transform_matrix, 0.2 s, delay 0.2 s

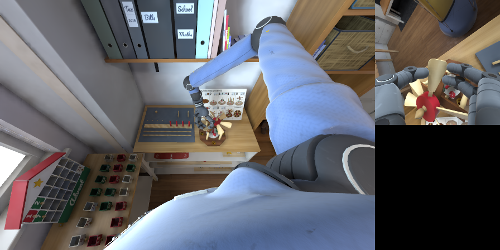R 569 -380 205, -57 -11 -81, 70 44 -55, 32, tips 0 -30 159, 15 28 161, -15 21 161. Base. Head -23 53. Camera 126 -37 976, 55 -23 -80, -39 -92 0
matrix: -0.420 0.704 -0.573 0.569 0.890 0.444 -0.107 -0.380 0.179 -0.554 -0.813 0.205; gripper: 0.032; thumb: 0.000 -0.030 0.159; index: 0.015 0.028 0.161; middle: -0.015 0.021 0.161
base: 0.000 0.000 0.000
head: -0.403 0.926

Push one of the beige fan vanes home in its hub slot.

matrix: -0.420 0.704 -0.572 0.570 0.890 0.444 -0.107 -0.385 0.179 -0.554 -0.813 0.205; gripper: 0.017; thumb: 0.000 -0.018 0.154; index: 0.015 0.018 0.156; middle: -0.015 0.014 0.157
head: -0.401 0.925
